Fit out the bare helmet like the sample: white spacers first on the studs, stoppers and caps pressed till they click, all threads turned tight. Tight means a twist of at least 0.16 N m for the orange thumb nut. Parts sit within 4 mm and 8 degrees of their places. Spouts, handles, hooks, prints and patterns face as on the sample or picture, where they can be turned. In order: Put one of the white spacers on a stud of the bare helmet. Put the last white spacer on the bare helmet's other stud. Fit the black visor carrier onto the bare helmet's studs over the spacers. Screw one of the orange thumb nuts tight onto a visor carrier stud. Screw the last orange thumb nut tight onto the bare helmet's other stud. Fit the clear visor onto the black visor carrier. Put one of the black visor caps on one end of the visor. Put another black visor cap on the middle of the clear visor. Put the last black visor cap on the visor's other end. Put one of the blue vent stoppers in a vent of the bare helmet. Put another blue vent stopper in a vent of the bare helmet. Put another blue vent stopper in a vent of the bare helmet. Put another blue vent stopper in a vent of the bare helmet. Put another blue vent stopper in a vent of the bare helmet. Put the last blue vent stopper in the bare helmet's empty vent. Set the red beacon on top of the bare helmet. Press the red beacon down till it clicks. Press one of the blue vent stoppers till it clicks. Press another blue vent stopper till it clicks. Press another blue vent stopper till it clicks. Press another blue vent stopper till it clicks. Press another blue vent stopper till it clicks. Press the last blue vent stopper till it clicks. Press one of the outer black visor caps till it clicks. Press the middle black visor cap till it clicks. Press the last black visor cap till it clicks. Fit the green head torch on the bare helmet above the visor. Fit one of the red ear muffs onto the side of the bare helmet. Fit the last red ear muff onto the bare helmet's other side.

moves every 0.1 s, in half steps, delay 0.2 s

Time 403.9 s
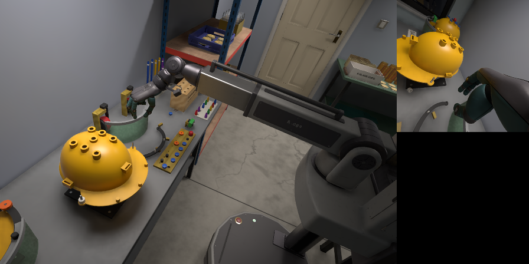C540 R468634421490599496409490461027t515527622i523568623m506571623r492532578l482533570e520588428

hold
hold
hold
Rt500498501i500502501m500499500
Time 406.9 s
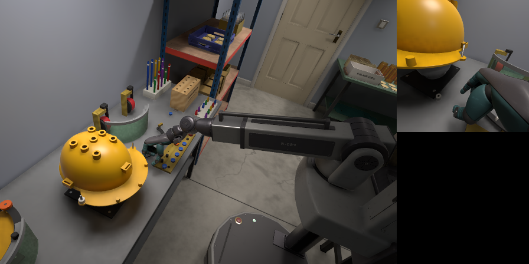C540 R481679399479587455406494532012t515525622i516568623m506537587r492532578l482533570e541633408

R495518484496508500500t499499501i499506501m500500501
R487506478
R480500470500500500500r500500499
R476498468
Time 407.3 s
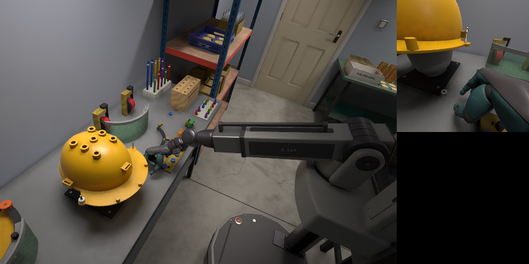C540 R480685395474584452409495541008t515528622i515566623m506536587r491532579l482532571e541637403

R477498469
R482500473
R487500482
hold
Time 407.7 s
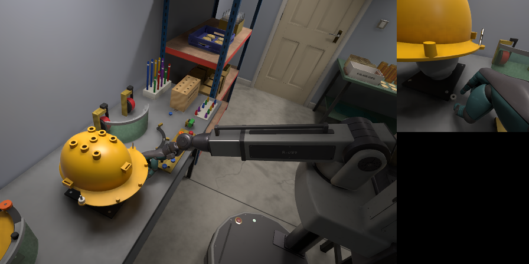C540 R475685388474584452409495541009t515528622i515568623m506536587r491532578l482532571e537637398

hold
hold
R496502500498496501500
R490504499498490501500
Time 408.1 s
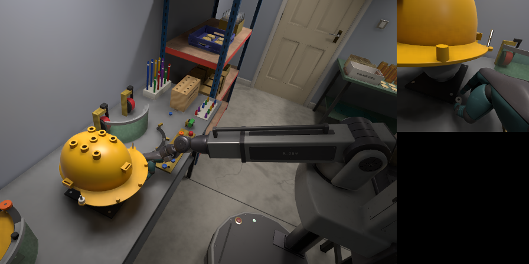C540 R474685386474584452409495540009t515528622i515568623m506536587r491532578l482532571e536637397

R490510499500490500500
R493514500500492500500
R496518500
R498522501
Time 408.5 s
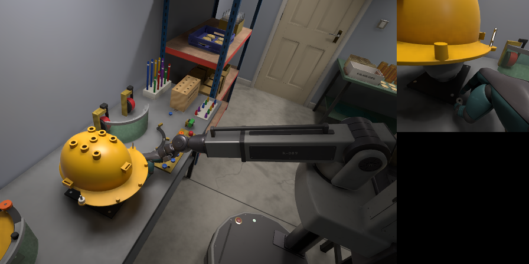C540 R473687385476584451407494535009t515528622i515568623m506536587r491532578l482532571e534639399

hold
R501506502
Rt500499500
hold
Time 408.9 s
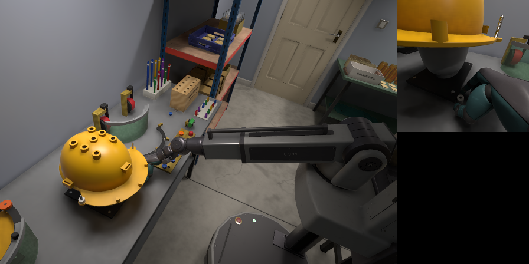C540 R473690385477584450406494534009t515528622i515568623m506536587r491532578l482532571e533642399

Rt499501500i500497500
Rt500504500i501494499
Rt499504500
R498500501t499504500
Rt499504500i500502500
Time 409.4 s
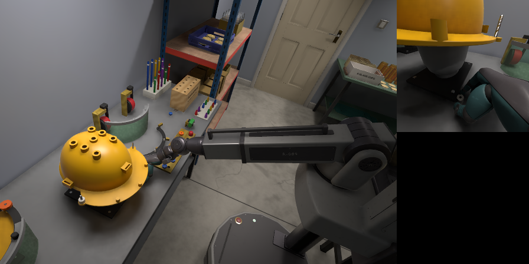C540 R473690385477584450406494534003t516531622i516562622m506536587r491532578l482532571e533642399

hold
Rt499504500
Rt499504500i499502500
Rt500504500i499503501
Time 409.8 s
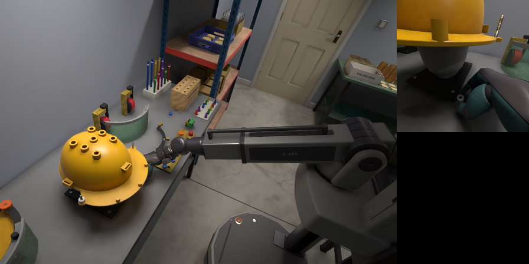C540 R473690385477584450406494534001t515534622i516565622m506536587r491532578l482532571e533642399

Rt500501499i500503500
Rt501505498i501498500m500499497r500499497l501500498
Rt501505498i501495499m500498496r500499496l501499496
Rt500505499m500498496r500499496
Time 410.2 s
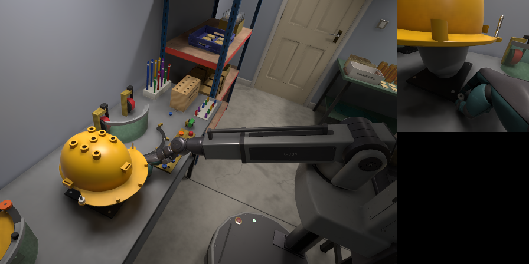C540 R472690385477584450406494534000t515537621i516567623m506536586r491532578l482532570e533642399

Rm500498496r500499496l501499496
Rm500498496r500499496l501499496
Rt501505498i500496499m500498496r500499496
Rm501499496r500499496l501500497
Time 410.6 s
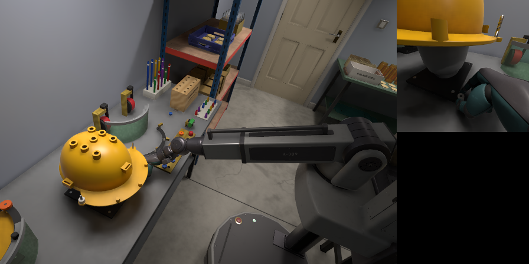C540 R472690385477584450406494534000t515538621i516566622m506534582r491530573l482531565e533642399

Rm501499496r500499496
R499492503t500505498i500495499m500499496r500499496l501500498
R499484505m500499496r500500496
R499488514l501500499
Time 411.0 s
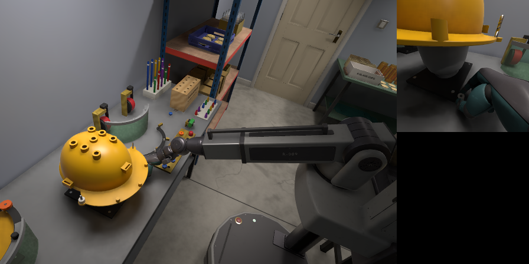C540 R472689385477584450406494534000t516539621i515566622m507533578r491529569l483531561e533641399

R497496523t501506498i501494499m500500497r500500497l501501499
R495498526m500500497r500500497
R496500528m500500497r500500497l501500499
R496500528t501506498i501493499r500500497
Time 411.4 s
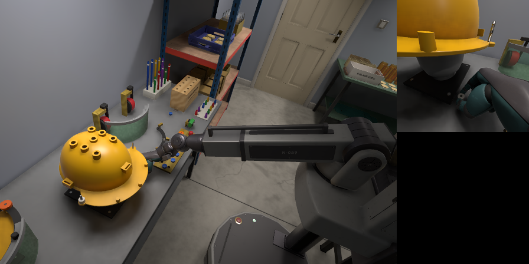C540 R472688389477584450406494534000t515539621i515566622m507532574r492529567l483531559e533640402

R496500528m500500498r500500497
R496500528t501507498m500500498r500500497l500500499
R497500527
R497500527i501493499
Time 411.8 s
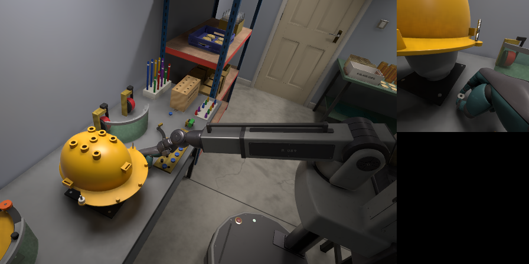C540 R471688395477584450406494534000t515539621i516566622m507532571r492529565l483531557e532640407

R496500528t501508497
R496500528i501492499
R496500525
R498500524t501508497i501491498
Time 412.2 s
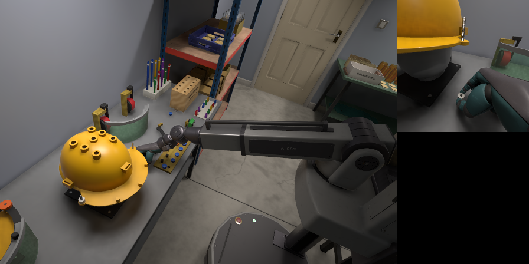C540 R470688401477584450406494534000t515540621i516566623m507532570r492529564l483531557e531641412

R499498522t501510497i501490498
R507488512i501489498m500500499
R517472501t501511496
R530448492
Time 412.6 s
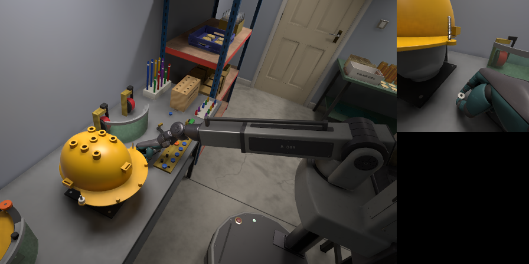C540 R471687405477584450406494534000t515540622i515565623m507532570r492529564l483531557e531640416

R538428489t502512495
R542414489500498500500
R539406491501498502500
R533402492501498502500
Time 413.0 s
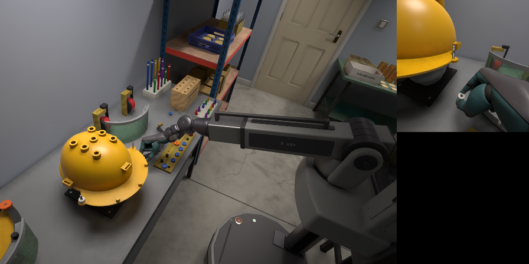C540 R479672403477584451406494534000t515539622i515565623m507532570r492529564l483531556e539626413

R524402493498496501500
R506406494498496501500
R491416496
R473440497
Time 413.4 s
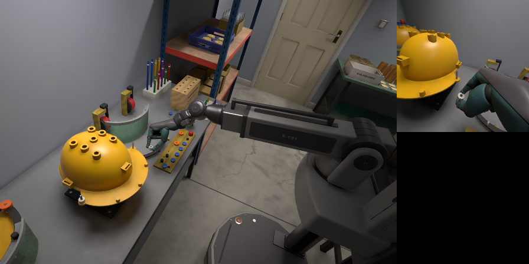C540 R484650401477584451405493532000t516539622i515565623m507532570r492529564l483531556e545609411

R459464497499498503500
R444486491
R438504490
R449514493500498500500
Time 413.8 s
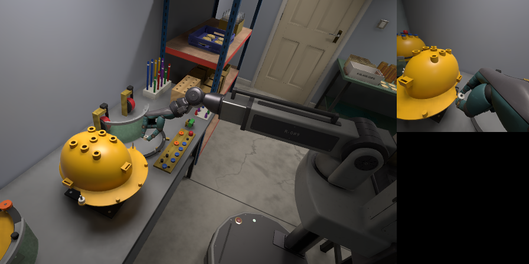C540 R476641399477584450405492531000t516539622i515565623m507532570r492529564l483531556e537602411

R466514494
R482508497
hold
hold
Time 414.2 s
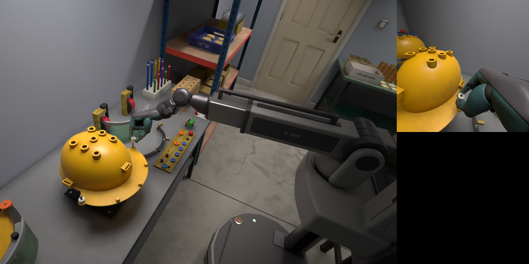C540 R467644397478584450405492530000t516539622i515565623m507532570r492529564l483531556e529604410

hold
R502502503
R502504503t500513495
R502506503
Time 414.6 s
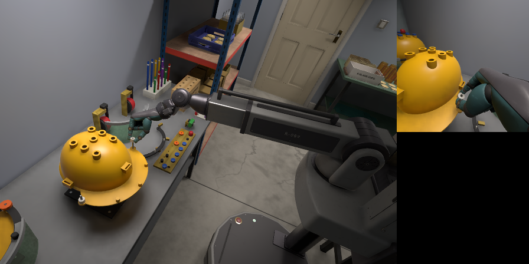C540 R467644397477584450405492530000t516539622i515565623m507532570r492529564l483531556e529604410

R502506503
R502506503
R501508502
R499510503
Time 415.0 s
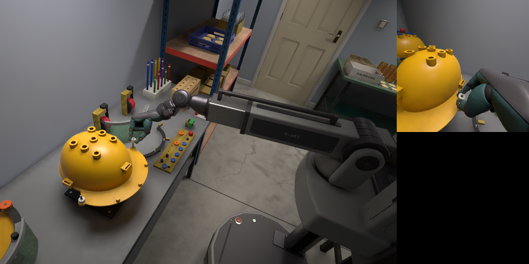C540 R468645398477584450405492530000t514539622i515565623m507532570r492529564l483531556e530605410

R499510503
R501512502t503513494
R501512502
R501512502
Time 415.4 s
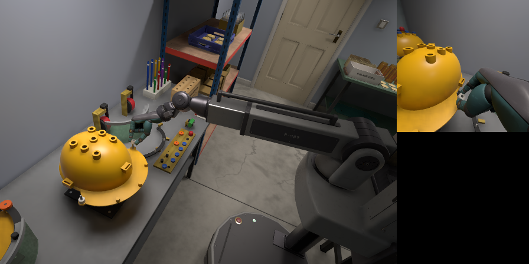C540 R468648398477584450405492530000t515540622i515565623m507532570r492529564l483531556e530607410

R501510502
R499510503
R499512503
R501512502
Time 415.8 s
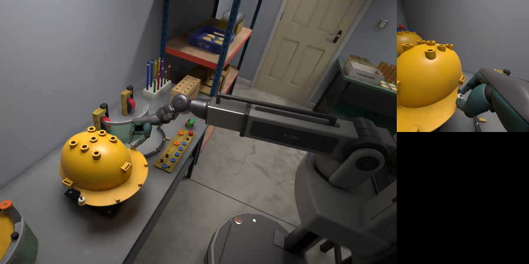C540 R468650398477584450405492530000t516540621i515565623m507532570r492529564l483531556e530609410

R501510502
R501510502
R501512502
hold
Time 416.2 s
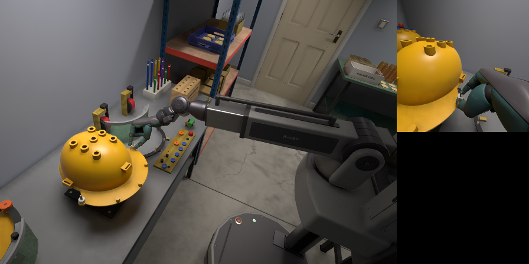C540 R468652398477584450405492530000t516540621i515565623m507532570r492529564l483531556e530611410

R499498503
R499498503
hold
hold
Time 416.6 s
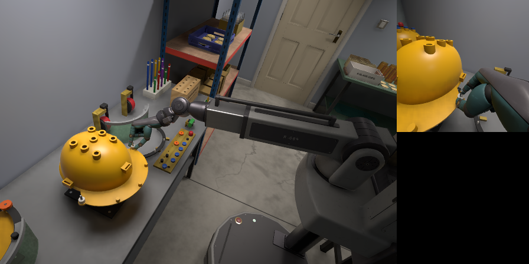C540 R468653398477584450405492530000t516540621i515565623m507532570r492529564l483531556e530611410

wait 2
Rt500510496i501492498
Rt500503499i501497500r500500499
Rt500499500i500499500r500500499
Ri499500500r499500500
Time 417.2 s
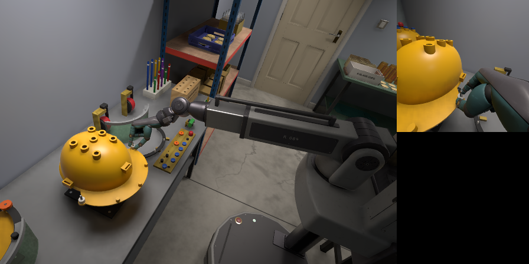C540 R468653398477584450405492530000t516540621i515566623m507532570r492529564l483531556e530611410

Rt500499500i499500500r499500500
Rt500499500i500501500r500500499
Rt500497500i500503500r501500500
Rt500492500i500505500m500500504r500500503l500500504
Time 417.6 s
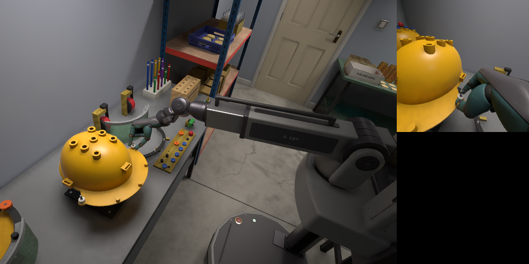C540 R468653398477584450405492530000t516538622i515567623m507532569r492529564l483531557e530611410

Rt500491500i500504500m500501507l500500505
Rt499493500i500501500m499502512r499501509l500501509
Ri500498500l500501505
Rm499502506r500501504
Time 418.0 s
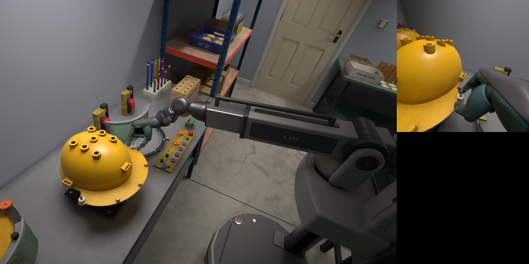C540 R468653398477584450405492530008t516529622i515571623m507533577r492529569l482531562e530611410

R499498503t500499501i500497500m500502504r500501503l500500505
R501488502r500502504l500501506
R501476502t500499500i500499500m500501503r500501503l500500504
R499470503m500501503r500501502l500501502
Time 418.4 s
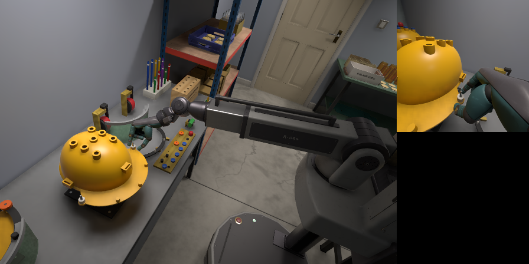C540 R468652398477584450405492530009t515527622i515568623m506536584r492531576l482531568e530610410

R499468503l500501502
R506474506503502501500
R514480515504504500500
R529482529509508495500
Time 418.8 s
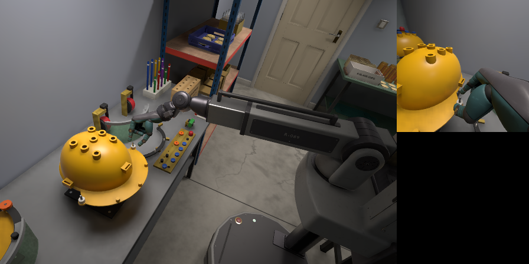C540 R469645398477584451405491530010t515527622i515568623m506536587r492532578l482532570e531605410

R542484540514512492500
R552494548518514492500
R554508552522514490500
R548528553521516488500
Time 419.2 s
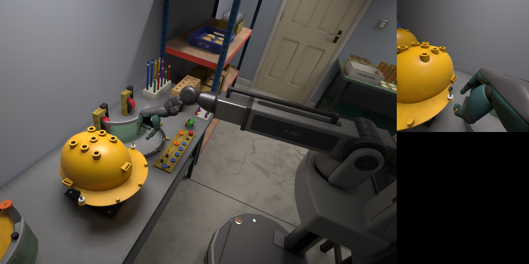C540 R477643407477589462408493537010t515527622i515568623m506536587r492532578l482532571e539600411

R538548549520516486500
R525570543520518483500
R513586539520520483500
R503594533522520482500
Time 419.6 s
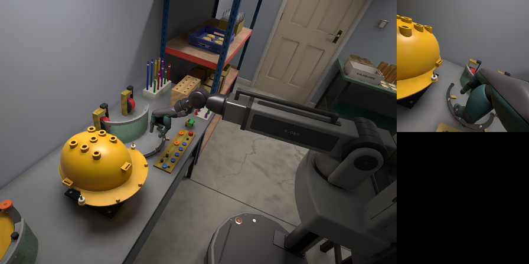C540 R486653418483596478412495548010t515527622i515568623m506536587r492532578l482532571e544604410

R497596530521520481500
R489588525518518483500
R488578519514516485500
R489558513511512487500
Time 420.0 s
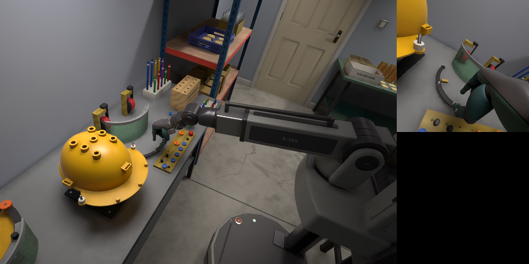C540 R487673425494600494420499560010t515527622i515568623m506536587r492532578l482532571e537618407

R492536510507508491500
R496518505504504495500
R499506503502502499500
hold
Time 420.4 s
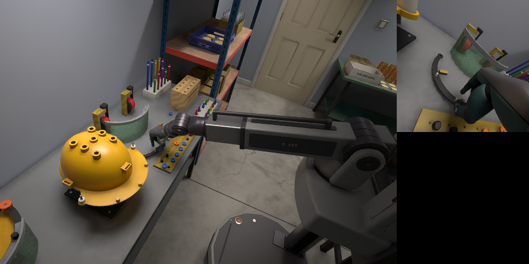C540 R485682427500600500424500565010t515527622i515568623m506536587r492532578l482532571e531625406

hold
R498512501
R496524500
R496528500
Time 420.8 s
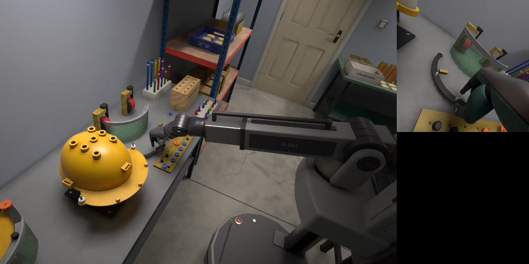C540 R485683427500600500424500565010t515527622i515568623m506536587r492532578l482532571e531626405

R497526502
R494516506
R490504511
R488500514
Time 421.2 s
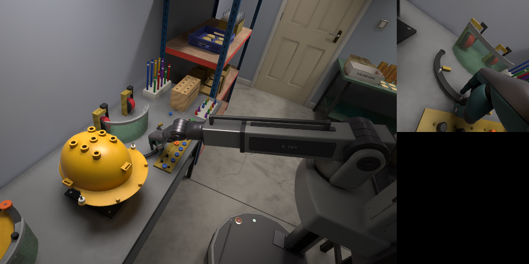C540 R484688427500600500424500565010t515527622i515568623m506536587r492532578l482532571e530630406

R486500515
R485500514
R485500514
R485500514
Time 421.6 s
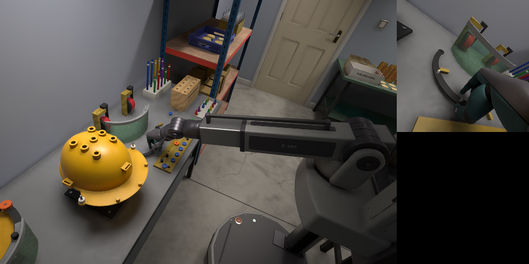C540 R481688430500600500424500565010t515527622i515568623m506536587r492532578l482532571e527631408

R488498512
R496484505
R503470498
R506466494
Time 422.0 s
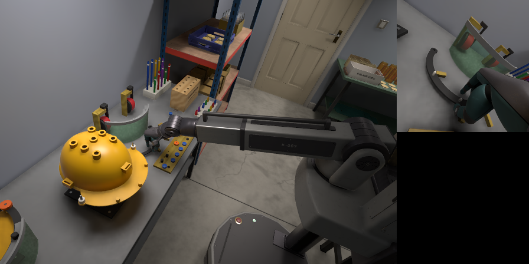C540 R479687432500600500424500565010t515527622i515568623m506536587r492532578l482532571e525629410

R505470497
R502482499
hold
hold
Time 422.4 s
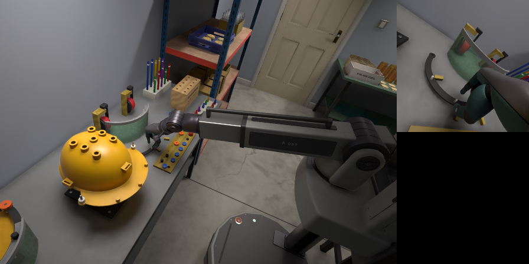C540 R480680431500600500424500565010t515527622i515568623m506536587r492532578l482532571e526624409

hold
Rt500499500i500502500
Rt499492502i499511500
Rt500479503i500523499
Rt500471501i500530496
Rt501472498i501524495
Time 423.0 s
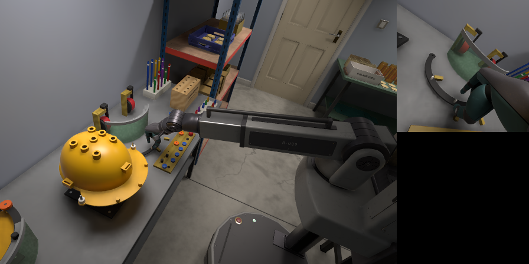C540 R480681431500600500424500565018t514522623i515575623m506537587r492532578l482532571e526624409

hold
hold
hold
Ri500501500
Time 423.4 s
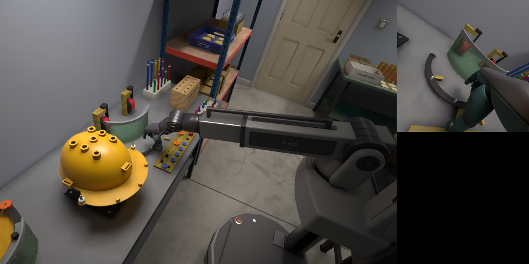C540 R480681431500600500424500565062t515492622i516602618m506537587r492532578l482532571e526624409

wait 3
Rt500504500i500497501
R499502503500498500500t500507500i500494502
Rt500510500i500491503
R501502502500498500500t500510499i500492502
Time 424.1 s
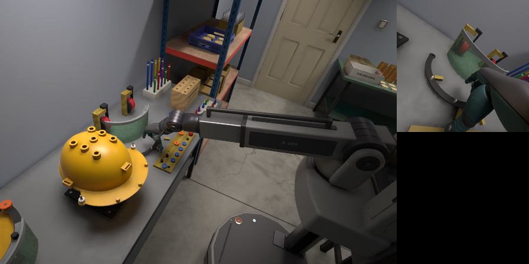C540 R480681431500600500424500565062t515493622i516602619m506537587r492532578l482532571e526624409

R500504500501496502500t500510496i500493502
R498504501501496502500t499511489i499493497
R499504503501496502500t500510487i499491491
R499506503501496502500t501510489i501490486
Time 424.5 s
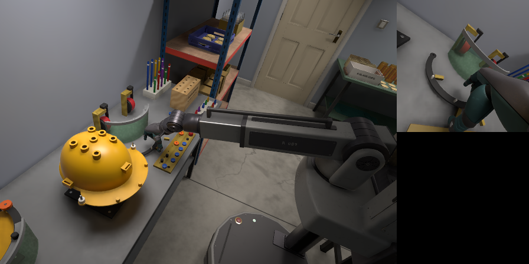C540 R480681431500600501423499563043t515506619i516592622m506537587r492532578l482532571e527625409

R499506503501494502500t502509493i502490487
R499506503501494502500t501509495i502490492
R501506502500494500500t501510497i501490496
R501506502500494500500t500504498i501491498
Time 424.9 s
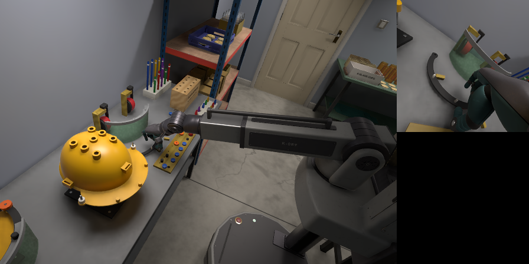C540 R480683431498600502420498560024t517519606i516579608m506537587r492532578l482532571e528627410

R498506501501494502500t500504499
R498508501501494502500t500501499m500500499r500500499l501500500
R501506502501496502500t500508497i501492496m500498496r500499496l501499497
R501504502501496502500t500500501i500499500m499500500r500500499l500500501
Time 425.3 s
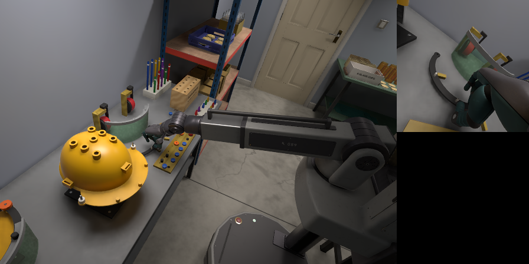C540 R480684431497600502417497556012t517526604i518569605m506536587r492532578l482532571e529628411

R501504502501496502500t500501500i500498500m500500501l500500501
R501504502500496500500t500497501i499504502
R498504501
R498504501500498500500t500499501
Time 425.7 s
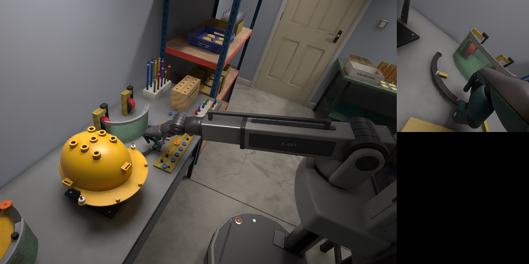C540 R480685431496600503416495554007t517528603i518566604m506536586r492532578l482532570e530629411

R500502500501498502500
hold
hold
hold
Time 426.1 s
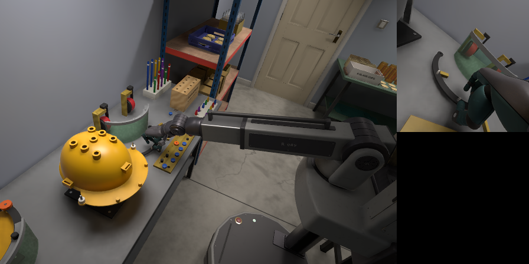C540 R480686431496600503415495552010t517527604i517569605m506536586r492532578l482532570e530630411

R499514503
R499528503
R501532502
R500528500
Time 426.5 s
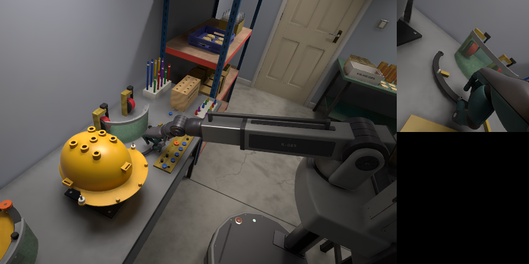C540 R480688431496600503415495552010t517527604i517569605m506536586r492532578l482532570e530632411

R498516501
hold
R501502502
hold
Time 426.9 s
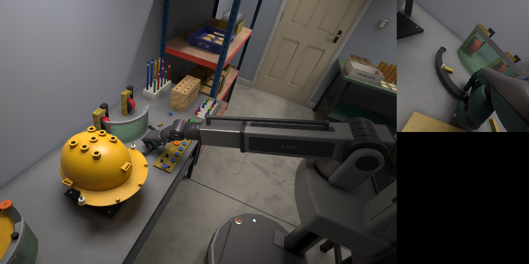C540 R480692431496600503415495552010t517527604i517569605m506536586r492532578l482532570e530635411

Rt500502500i500499500
Rt500505500i500496500
hold
Ri501495500
Ri501495500
Rt501501500i501495499
